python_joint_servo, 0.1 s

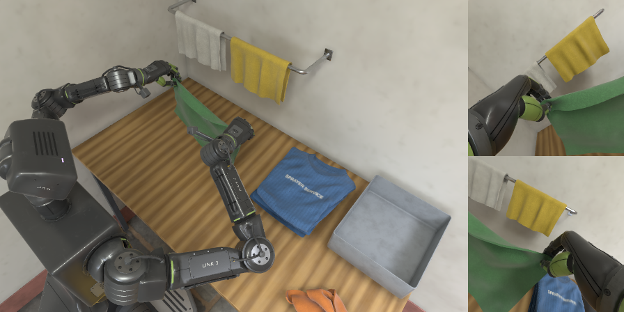R joints 71 34 -54 111 29 -73 64, 591 -75 1140, 48 28 -83, 87 2 50, 0, tips 16 42 123, 19 58 126, 4 53 125, -13 49 121, -28 51 110. L joints 85 59 -64 112 42 -62 54, 596 240 1191, 57 -6 -82, -82 6 -57, 0, tips 17 -44 122, 21 -60 126, 3 -58 125, -12 -52 121, -27 -55 110. Torso joints 433. Base. Camera 11 -575 1924, 48 43 -76, 67 -75 0
right.servo_j([1.232, 0.596, -0.948, 1.940, 0.508, -1.273, 1.115])
right.gripper.move(0.000)
right.move_thumb(0.016, 0.042, 0.123)
right.move_index(0.019, 0.058, 0.126)
right.move_middle(0.004, 0.053, 0.125)
right.move_ring(-0.013, 0.049, 0.121)
right.move_little(-0.028, 0.051, 0.110)
left.servo_j([1.489, 1.023, -1.122, 1.954, 0.727, -1.077, 0.934])
left.gripper.move(0.000)
left.move_thumb(0.017, -0.044, 0.122)
left.move_index(0.021, -0.060, 0.126)
left.move_middle(0.003, -0.058, 0.125)
left.move_ring(-0.012, -0.052, 0.121)
left.move_little(-0.027, -0.055, 0.110)
torso.move(0.433)
base.move(0.000, 0.000, 0.000)

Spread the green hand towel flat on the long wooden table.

right.servo_j([1.279, 0.582, -0.966, 1.918, 0.503, -1.303, 1.067])
right.move_thumb(0.020, 0.074, 0.105)
right.move_index(0.020, 0.035, 0.116)
right.move_middle(0.005, 0.044, 0.120)
right.move_ring(-0.013, 0.050, 0.121)
right.move_little(-0.028, 0.051, 0.109)
left.servo_j([1.471, 1.028, -1.126, 1.929, 0.761, -1.040, 0.901])
left.move_thumb(0.020, -0.072, 0.106)
left.move_index(0.020, -0.038, 0.116)
left.move_middle(0.004, -0.049, 0.121)
